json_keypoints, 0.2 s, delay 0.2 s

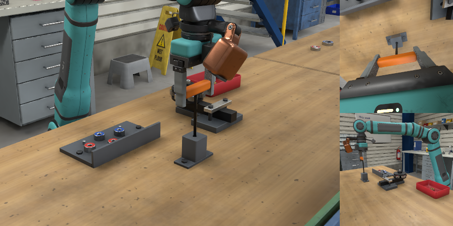R 792 -179 151, 0 0 -100, -4 100 0, 83. Camera 1378 -882 483, -63 68 -38, 73 69 1
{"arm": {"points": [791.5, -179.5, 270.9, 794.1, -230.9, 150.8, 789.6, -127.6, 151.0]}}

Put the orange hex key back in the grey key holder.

{"arm": {"points": [791.0, -179.5, 232.2, 793.4, -225.9, 112.1, 789.4, -132.6, 112.3]}}
